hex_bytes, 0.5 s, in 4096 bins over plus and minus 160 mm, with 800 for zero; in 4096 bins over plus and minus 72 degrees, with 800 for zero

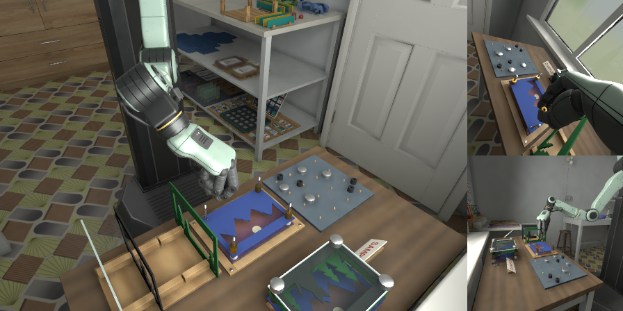R -37 471 488, 1 100 -1, 95 -1 -32, 4, tips 19 44 148, 31 67 150, 8 68 150, -13 51 67. Base. Camera 1304, 0 61 79, 100 -1 0

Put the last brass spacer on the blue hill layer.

7527207EA7FB7F2785FFF800800800800800800800800800800800800800800800
